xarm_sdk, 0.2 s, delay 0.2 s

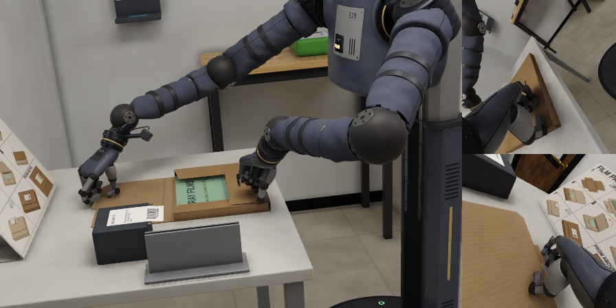R 707 -206 -1, 8 4 -100, 85 52 9, 23, tips 17 23 105, 16 79 109, 6 43 71, -10 40 63, -21 39 57. L 373 7 18, 31 -6 -95, 16 99 -1, 9, tips 16 -30 103, 18 -63 104, 7 -43 72, -10 -40 65, -22 -39 58. Camera 812 1284 616, -27 -90 -34, -94 32 -9
right.set_servo_cartesian([707.2, -205.5, -1.0, 175.0, 0.3, 121.1])
right.set_gripper_position(205)
right.move_thumb(17.0, 23.1, 105.4)
right.move_index(15.6, 78.8, 108.5)
right.move_middle(6.5, 43.5, 71.4)
right.move_ring(-9.9, 40.3, 63.1)
right.move_little(-20.9, 39.1, 56.7)
left.set_servo_cartesian([372.7, 7.3, 18.1, -179.2, 18.2, 171.1])
left.set_gripper_position(76)
left.move_thumb(15.9, -29.6, 103.4)
left.move_index(18.2, -63.1, 104.0)
left.move_middle(6.7, -43.2, 72.3)
left.move_ring(-10.0, -40.2, 64.9)
left.move_little(-21.7, -39.3, 58.2)

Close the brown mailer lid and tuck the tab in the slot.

right.set_servo_cartesian([701.6, -195.7, -4.3, 176.0, -0.3, 133.6])
right.set_gripper_position(217)
right.move_thumb(16.6, 17.3, 106.3)
right.move_index(16.5, 76.0, 107.6)
right.move_middle(6.5, 43.5, 74.5)
right.move_ring(-9.9, 40.4, 63.5)
right.move_little(-20.7, 39.5, 59.6)
left.set_servo_cartesian([373.6, 11.7, 2.5, -180.2, 17.9, 171.1])
left.set_gripper_position(113)
left.move_thumb(16.8, -27.2, 106.5)
left.move_index(17.1, -66.6, 108.1)
left.move_middle(6.7, -43.3, 72.5)
left.move_ring(-10.0, -40.3, 64.6)
left.move_little(-21.2, -39.1, 57.4)
